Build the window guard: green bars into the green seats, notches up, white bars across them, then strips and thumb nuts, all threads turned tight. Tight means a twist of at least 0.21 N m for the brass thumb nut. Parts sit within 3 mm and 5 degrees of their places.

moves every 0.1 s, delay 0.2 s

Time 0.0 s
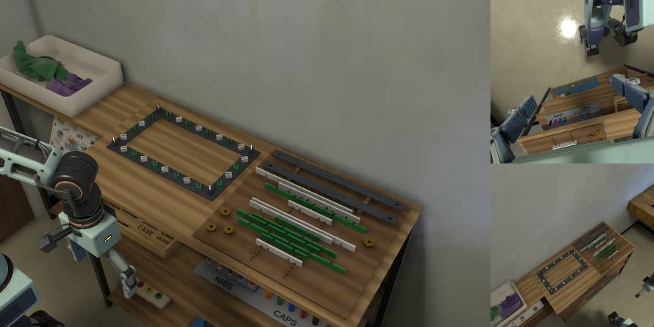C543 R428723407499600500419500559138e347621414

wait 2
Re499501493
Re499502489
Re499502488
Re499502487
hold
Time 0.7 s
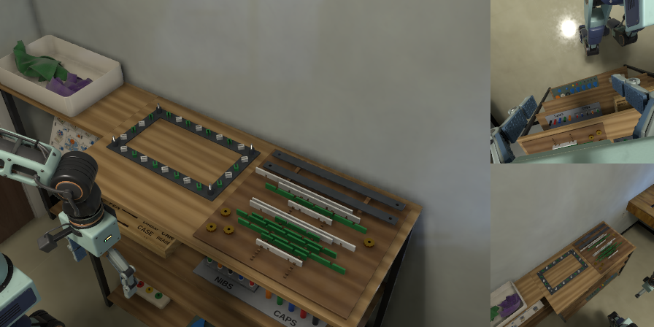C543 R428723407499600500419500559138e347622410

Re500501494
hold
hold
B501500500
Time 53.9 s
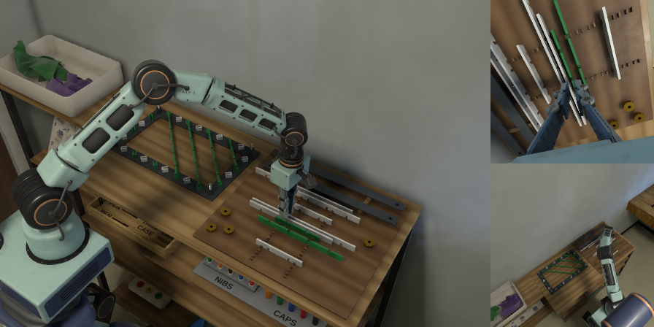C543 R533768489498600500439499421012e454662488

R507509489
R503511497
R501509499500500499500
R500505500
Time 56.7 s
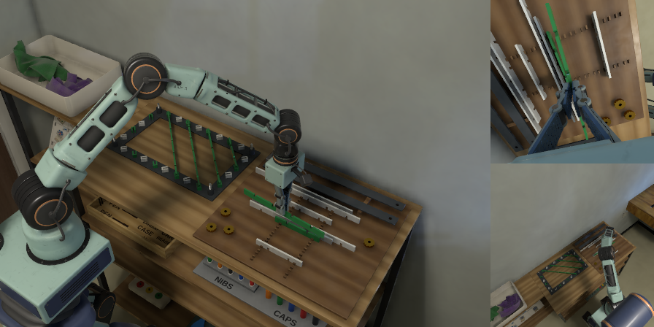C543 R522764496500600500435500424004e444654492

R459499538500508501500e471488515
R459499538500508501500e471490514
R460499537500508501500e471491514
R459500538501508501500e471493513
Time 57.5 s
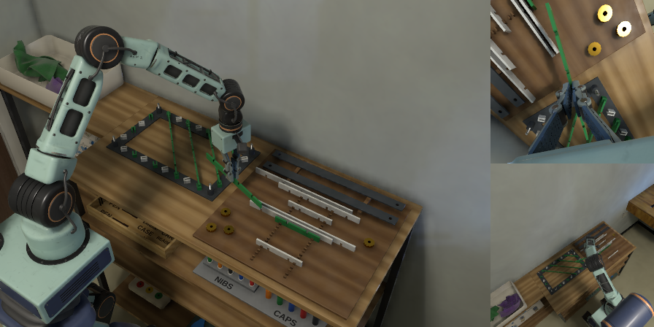C543 R487764529500600500419500441004e418645505

R460499538501508501500e473500512
R460499538501508500500
R459500538500508500500
R460500537500507501500
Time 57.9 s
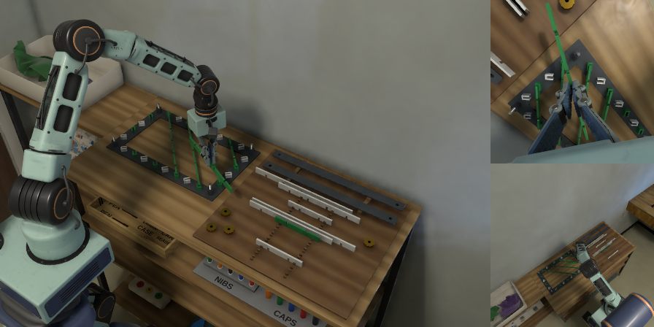C543 R470764546499600501412500452004e406645510

R459500538501507501500
R459500538501508501500e475506511
R460499537500508500500
R460499537500507500500
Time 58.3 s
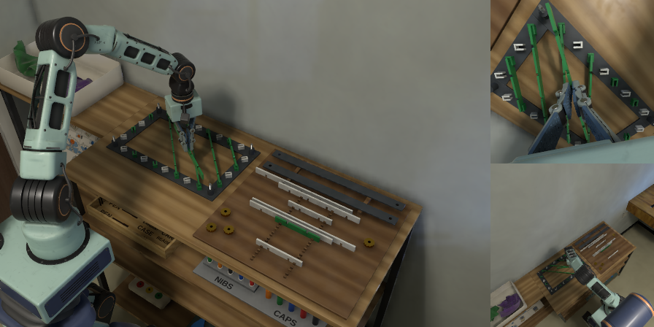C543 R452764563499600501407499463004e395647515

R459499538501507501500
R460500537501508501500
R460500537501508500500e478515511
R467503531501506500500e480515511
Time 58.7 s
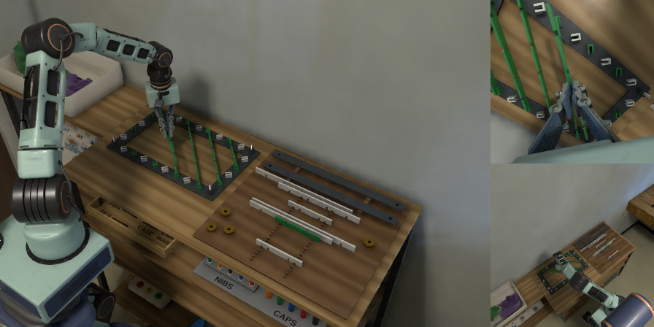C543 R435764579499600501403499474004e386652519

R474506523500505500500
R486515513
R495522505501501501500
R500520501501500501500
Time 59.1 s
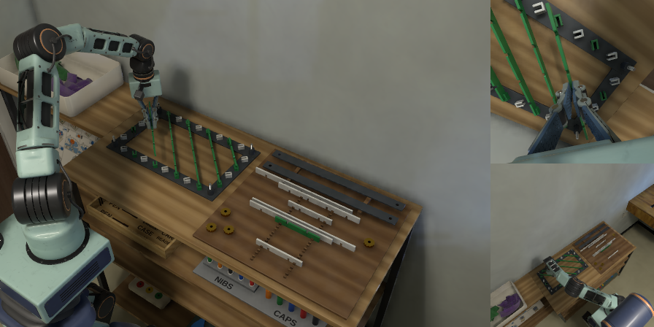C543 R423768590500600500402500482004e380658524

R501511500
R500504500
R500501499
hold
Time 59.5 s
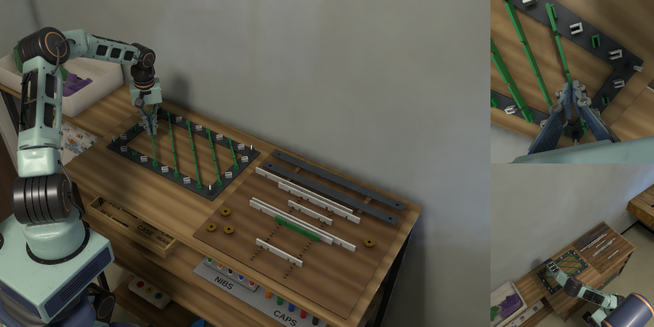C543 R423774590499600501402499482004e381661526

R500499500
hold
R500501500
R500502500501500499500
R500503499502500499500
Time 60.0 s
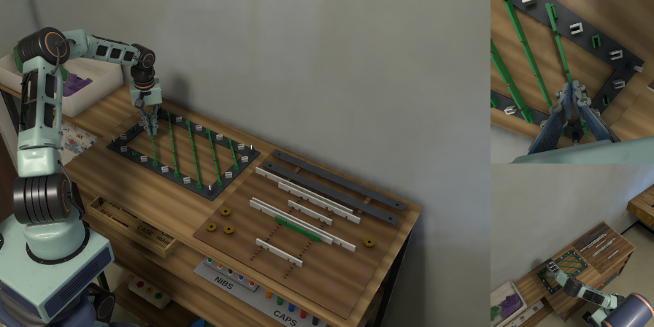C543 R423774590499600501402499482004e381661526

R500503499502500500500
R501504498
R501503498501500500500
R500503498
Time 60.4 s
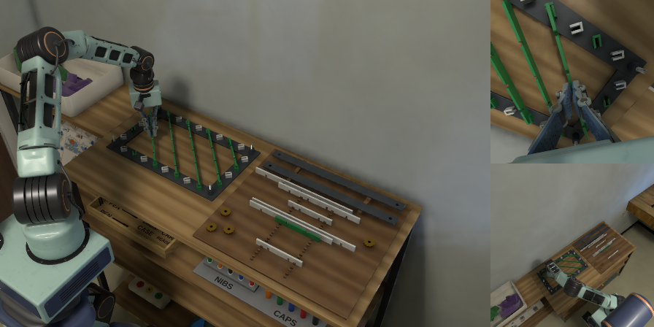C543 R423776590499600503402500482004e381660526

R500503499499500500500
R500504500498500500500
R500504500498500500500
R500503500498500500500
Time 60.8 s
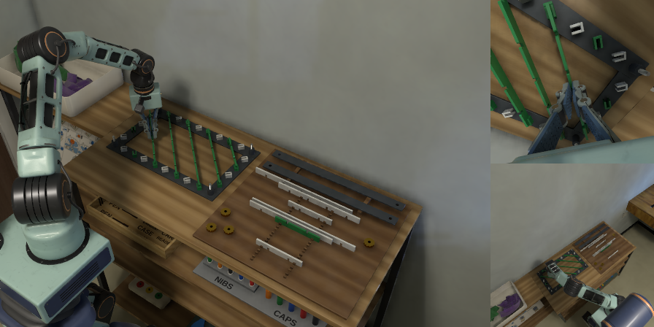C543 R423777590499600503402500482004e381661526

R500504500
R500503500500500500500
hold
hold
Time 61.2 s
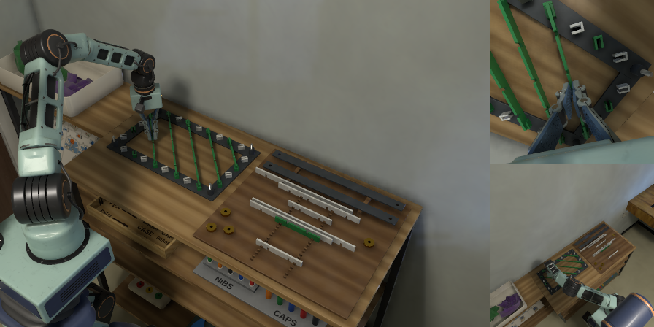C543 R423779590500600500402500482004e381663528

R500500500500500500500
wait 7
R500500500500500500510
R500500500500500500506
hold
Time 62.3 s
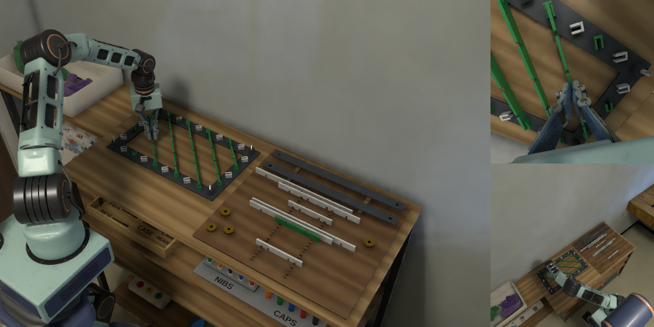C543 R423779590499600500402500482004e381663527

hold
R500499500
R500496500
R501490499
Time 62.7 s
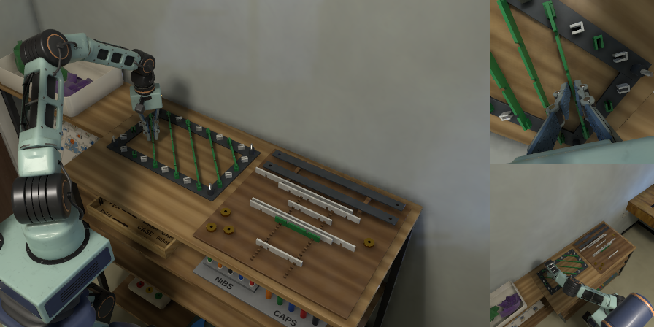C543 R423779590499600500402500482012e381663527

R502481498
R507475494500498500500
R518480484500495500500
R529490475500492500500
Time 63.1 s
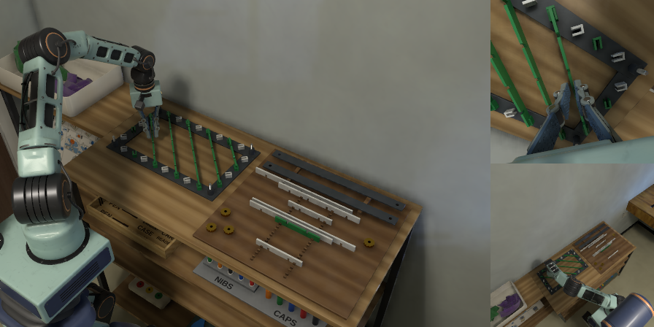C543 R424773589500600501402500481012e381658525

R537496469499490500500e518487490
R539499466499489500500e520489491
R541500465500488500500e523489490
R542500464500488500500
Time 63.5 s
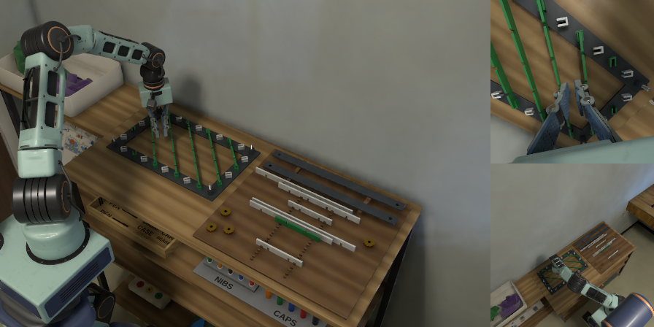C543 R437768578500600500405500469012e389652520

R542500464499488499500
R541500464499489499500
R542500464500489500500
R542499464500488500500e526496490
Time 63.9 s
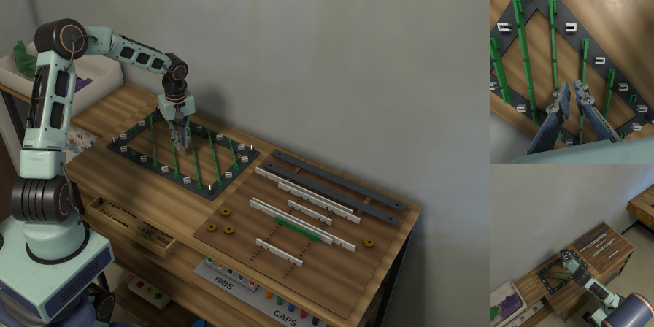C543 R455768562500600500412500452012e401648515

R541500464499488500500e524499491
R540500464499488500500e526500490
R541500465500489500500e527500488
R542500464500489499500e528501488
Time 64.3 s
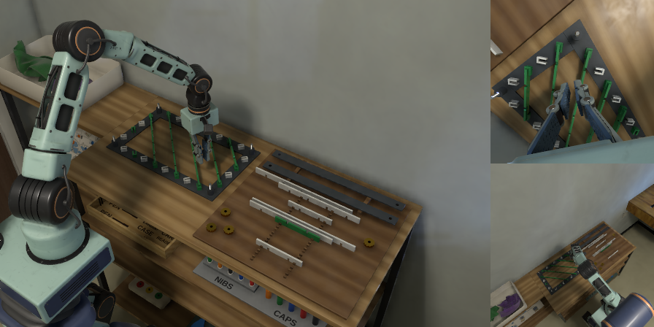C543 R473768546499600500422499437012e413647510

R542500464500488499500e528503488
R541500464500488500500
R538500466499489500500
R534501471499491499500
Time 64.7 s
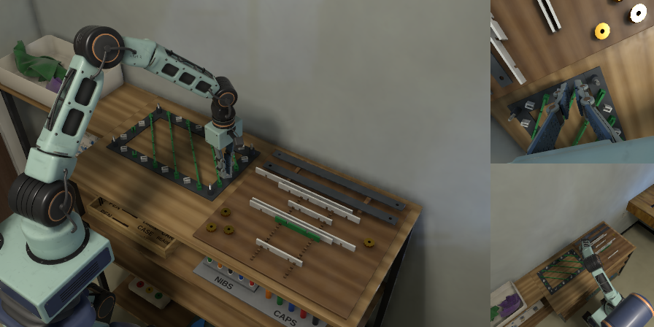C543 R491768530499600500435499424012e425648504

R522504481500494499500
R511508490500497500500
R504510497
R501510500
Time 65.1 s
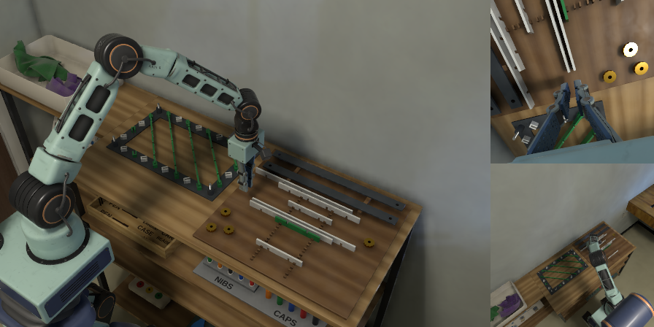C543 R503770519498600500444499417012e434651500

hold
hold
hold
R499503500
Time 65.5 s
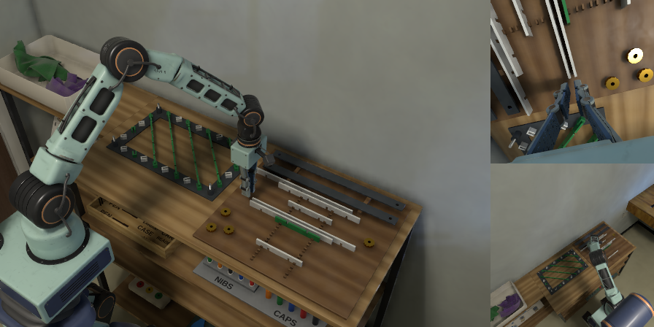C543 R503773519499600499444499417012e435652501

R499507500
R500510500
R500511500
R500509500
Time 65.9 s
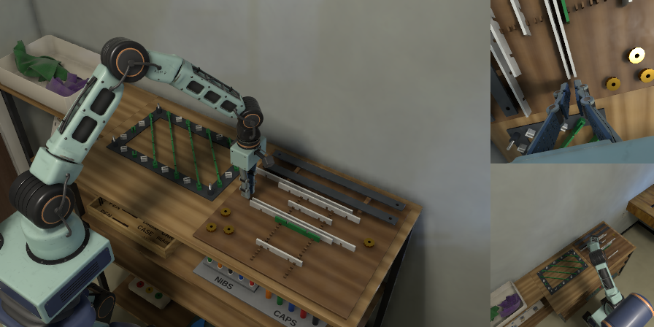C543 R503775519499600499444499417012e435653502

R500507500
R501504500
R502501499500499500500
R503500498e500502502
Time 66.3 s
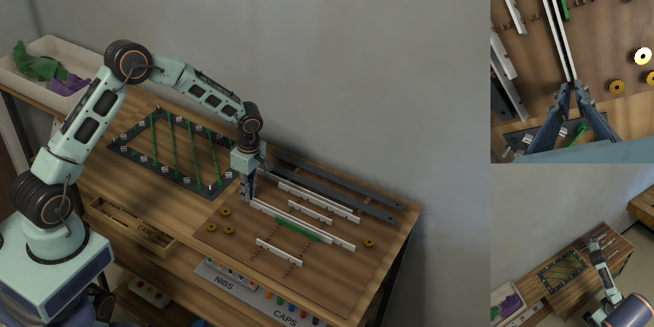C543 R503778519499600499444499417012e437655502

R506500496
R510500494
R515500490
R518500488
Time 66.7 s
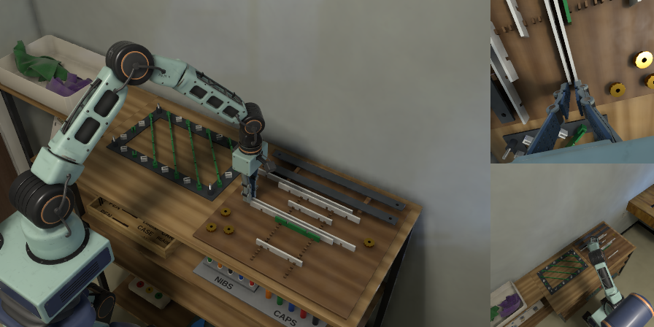C543 R506778517499600499445499417012e438656502

R520500486
R523500485
R524500485
R523500485
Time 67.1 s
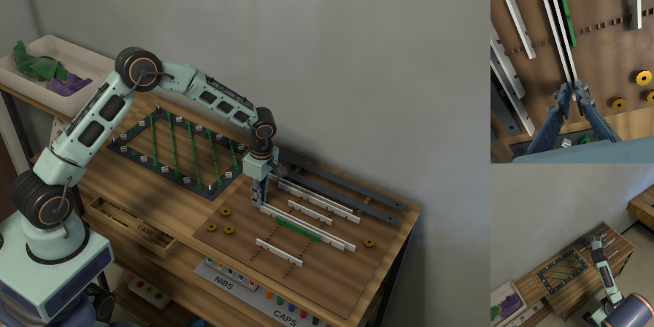C543 R514778511498600500445499417012e444659499

R523500485
R523500485e513511495
R523500485
R523500485
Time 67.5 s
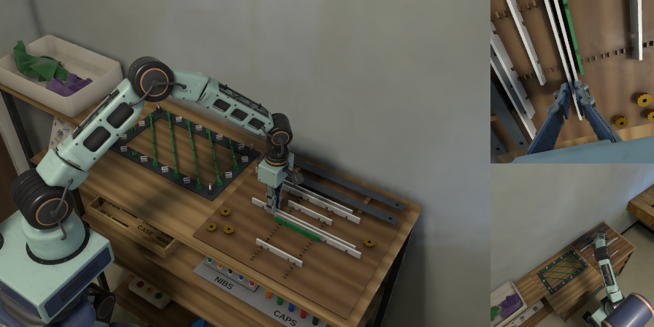C543 R524778505498600499445499417012e450663496

R523500485
R522500486
R522499487
R519500488
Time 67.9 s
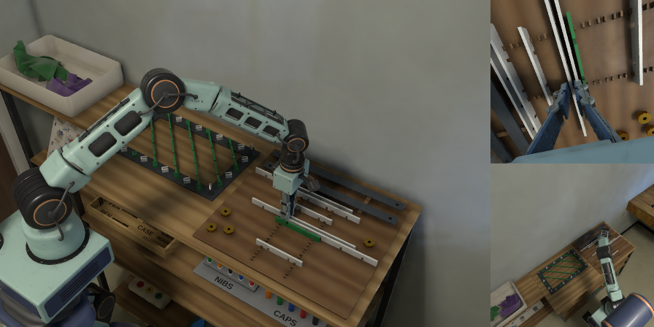C543 R534778498498600499445499417012e457669492

R516500490
R511500492
R508500495
R504500497
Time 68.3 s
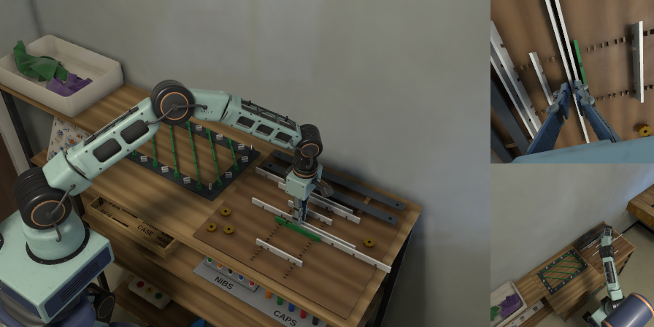C543 R541778494498600500445499417012e461673488

R502500499
R500500501
R498500502
hold
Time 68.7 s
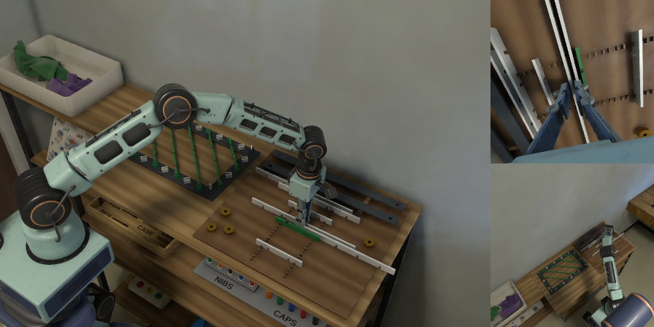C543 R542778493499600500445499417012e462674488

hold
hold
R499495500
R499488499
R497479496
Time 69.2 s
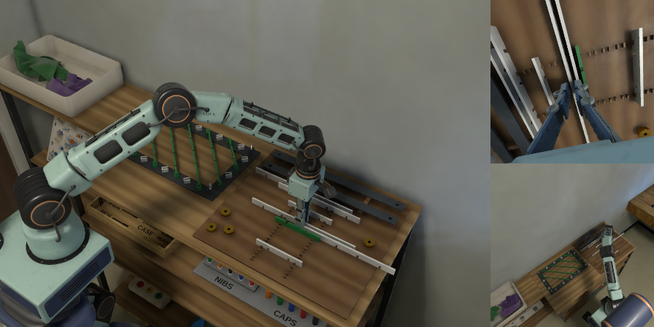C543 R541778493499600500445499417012e461673488

R494476491
R492486488e491485499
R492499488500501500500
R495508493
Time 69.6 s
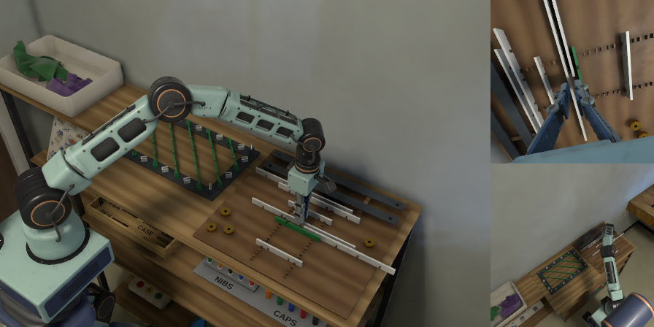C543 R539769491499600500445499417012e458667487

R499510497
R500508499
hold
hold
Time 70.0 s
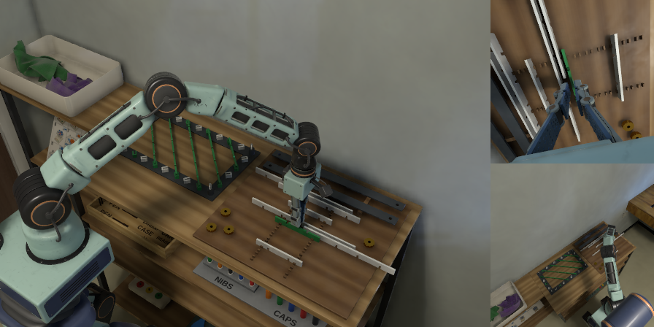C543 R538773488499600500444499417012e458667487

R500502500
R500506500
R500510500
R500511500
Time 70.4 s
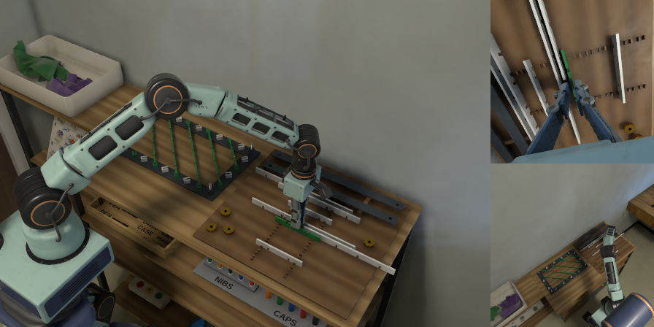C543 R537774488499600500444499417012e458667487

R500510500
R500507500500500500488
R500504500
R500502500
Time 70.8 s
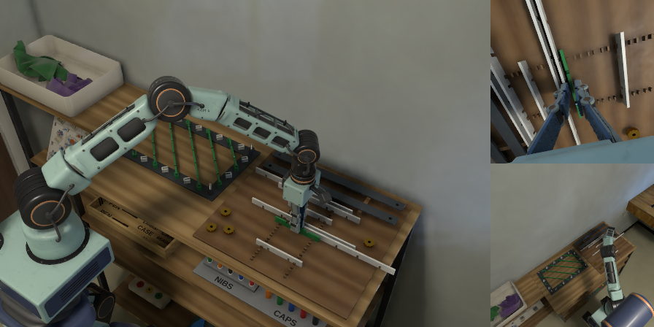C543 R537778488499600500444499417012e459669487

R500501500
hold
hold
hold
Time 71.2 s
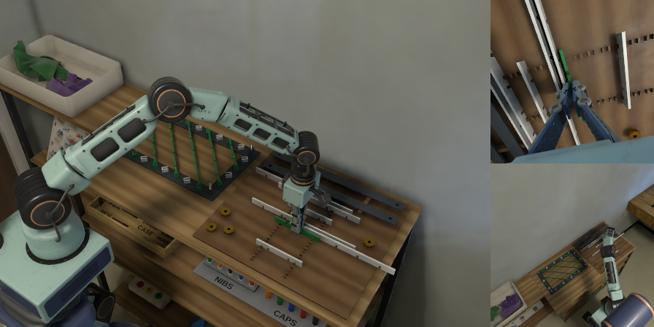C543 R537779488499600500444499417004e460669487

hold
R500496500
R500489500
R500476501
R498467502
R490470508500502500500
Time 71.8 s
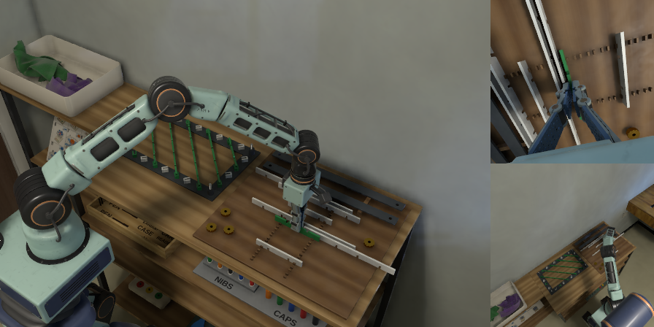C543 R537775488499600500444499417004e458667486

R479479515500504500500e480481510
R467489524500505500500e473479517
R459496531500507500500
R455500534500508501500
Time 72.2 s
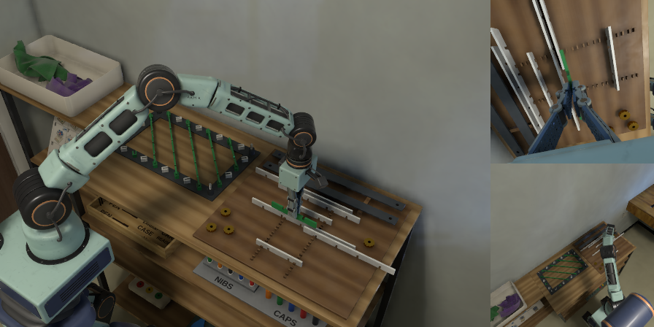C543 R531764493499600500441500419004e449658490

R454500534500508501500
R455499533500508501500
R455500533500508501500e469487514
R454500534501508501500e468489514
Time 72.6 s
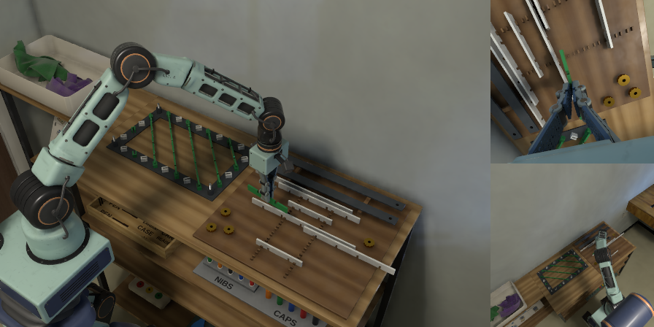C543 R512764508500600500432500427004e435649496

R454500535501508501500
R455499534500508501500
R455500534500507501500
R454500534501507500500
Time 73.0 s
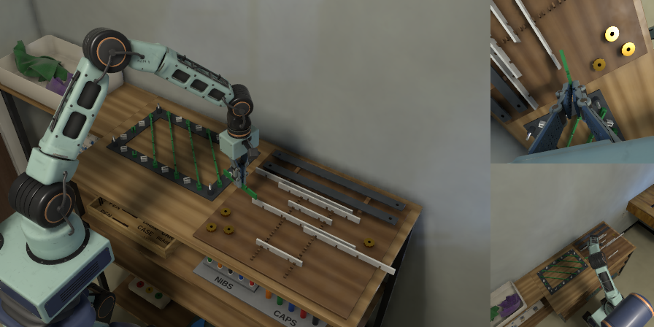C543 R492764523499600501423500436004e421644502

R454500533501508501500e470495509
R456499534500508501500
R455500535500508501500
R454500534500508501500
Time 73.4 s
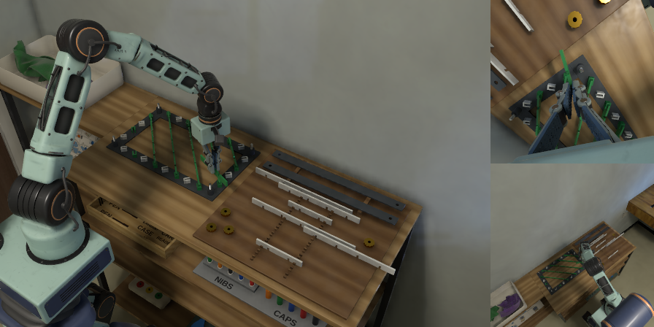C543 R473764538499600502416500445004e408642506

R454500533501508501500
R455500533501507500500e473502507
R454500534501507500500e472504509
R455499534501508501500e474505509
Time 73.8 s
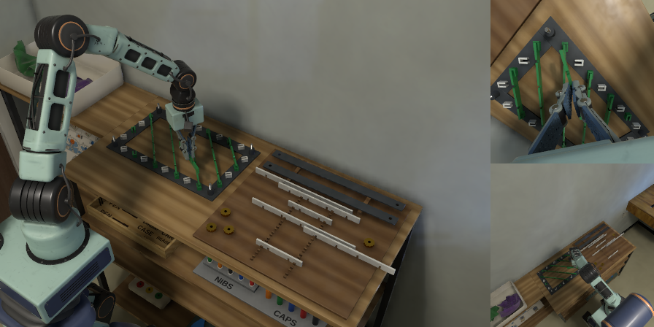C543 R453764553499600502410500456004e396642508

R455499534501508501500
R455500533500508501500
R454500533500508501500
R455500534501507501500
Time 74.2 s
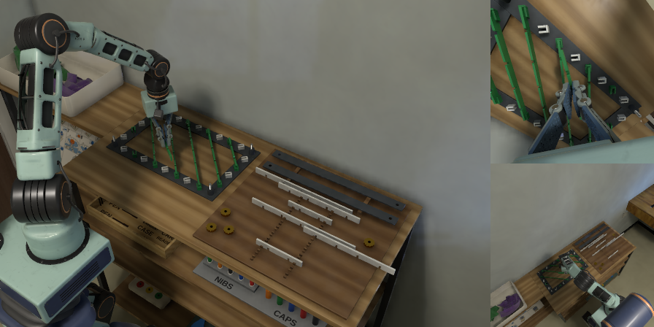C543 R433764568499600502406500467004e385645512

R455500533501507501500e476512509
R461502528501507500500
R471506522501505500500
R484515512501503501500
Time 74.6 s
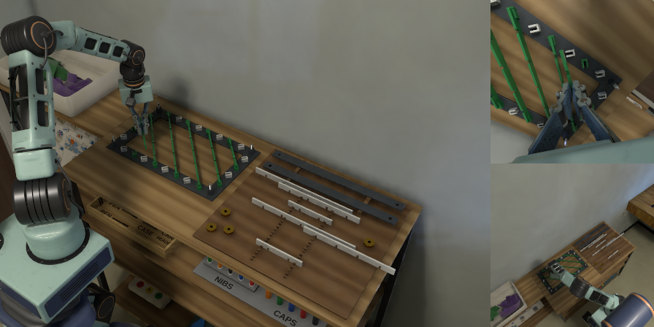C543 R414764582499600502403499478004e375650516

R494523505
R499521501
R500512500
R500505500
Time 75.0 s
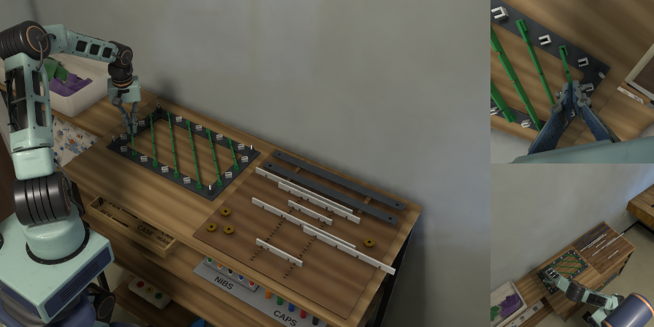C543 R408772587499600503402499482004e374654520

hold
hold
hold
R501501499499500500500
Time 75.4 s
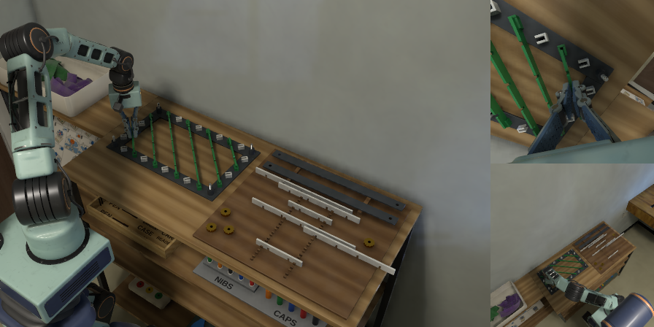C543 R408774587499600503402499482004e374655521

R501503499498500500500
R501505500
R500505500
R500503499501500500500
R500502498
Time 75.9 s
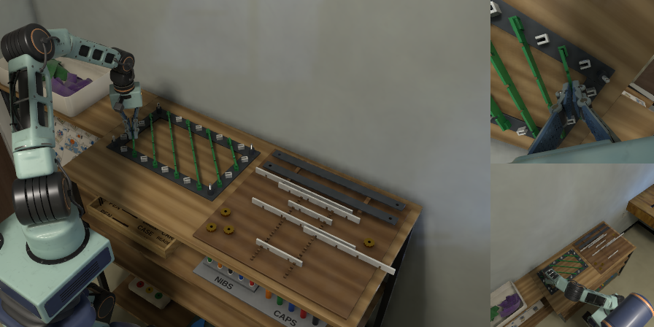C543 R408776587499600501402499482004e374657522

R501502498
R500503499499500500500
R500504500498500500500
R500506500497500499500
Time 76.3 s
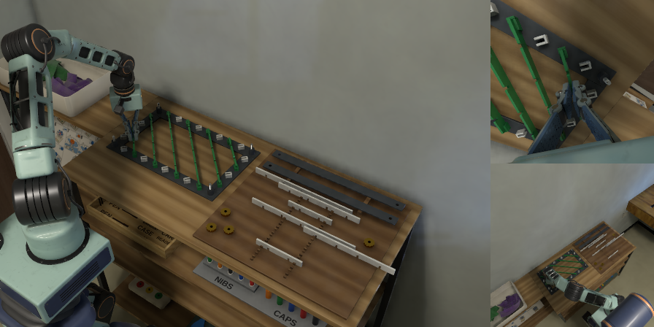C543 R408777587498600502402499482004e374656522

R500505500
R500505500498500500500
R500504500
hold
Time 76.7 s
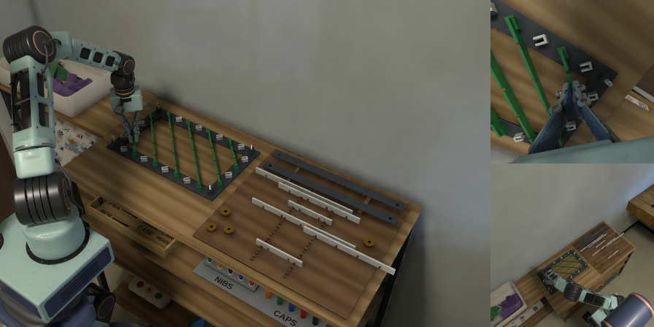C543 R408779587499600499402499482004e374659524

hold
R500500500500500500500
hold
hold
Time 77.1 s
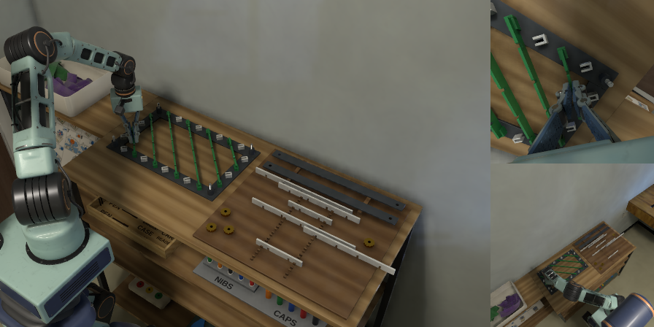C543 R408779587499600499402499482004e374659524

hold
R500500501500500500510
R500500501500500500506
hold
hold
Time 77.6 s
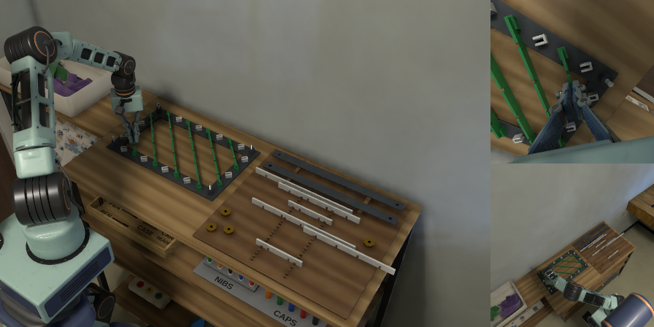C543 R408779587499600499402499482011e374659524

hold
R500496499499500500500
R500490499
R502479498
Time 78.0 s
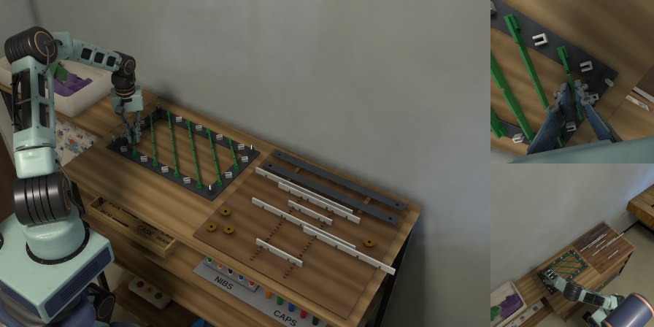C543 R408779587499600498402498482012e374659524

R507474493500498499500
R517480482500496500500
R528489472500495500500
R536496465500494500500e516483487
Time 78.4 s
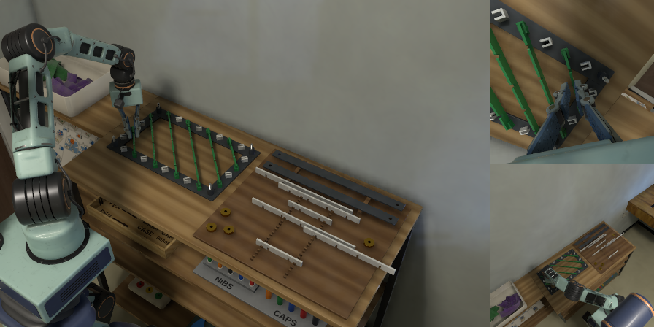C543 R410770585499600498402499480012e376653519

R538499462500493500500e517485488
R538500462499492500500
R539500462499492500500
R539500461500493500500
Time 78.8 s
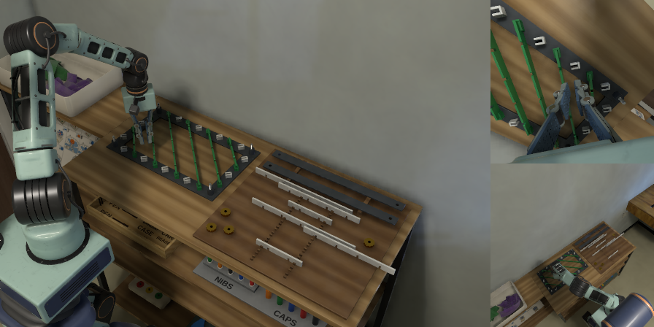C543 R425768569499600498404499470012e384645514

R538500461500493500500
R538500462500493500500e520492489
R539500461500493499500
R538500462499492499500
